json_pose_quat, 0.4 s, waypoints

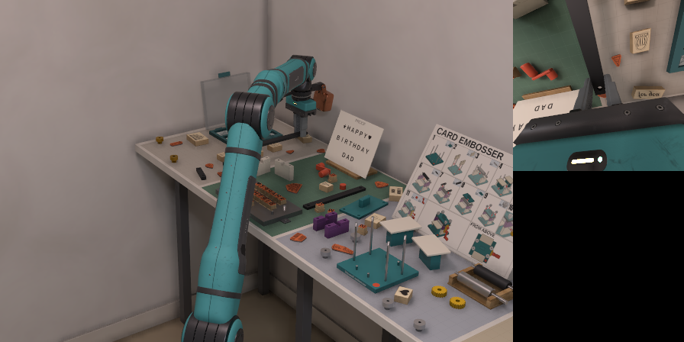R 887 244 892, 0 -1 -100, 36 93 -1, 22. Camera -1311 -1061 1904, 75 51 -41, 56 -83 0
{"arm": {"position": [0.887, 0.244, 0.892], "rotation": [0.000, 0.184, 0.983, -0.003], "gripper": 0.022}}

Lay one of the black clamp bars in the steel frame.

{"arm": {"position": [0.782, 0.247, 0.893], "rotation": [-0.003, -0.013, 1.000, 0.000], "gripper": 0.000}}
